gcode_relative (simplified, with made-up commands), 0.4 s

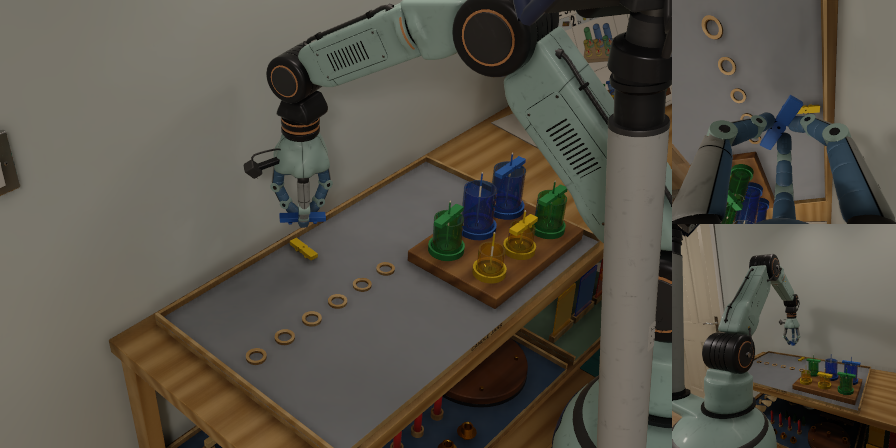R 542 91 142, 1 0 -100, 77 -64 1, 17, tips 0 -21 147, 11 8 146, -13 8 147. Base. Camera -315 882 948, 57 -58 -58, -72 -70 -1

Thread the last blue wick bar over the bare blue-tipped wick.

G91 G1 X-48.2 Y-93.0 Z32.5 A-0.5 B0.1 C13.5 S2.2
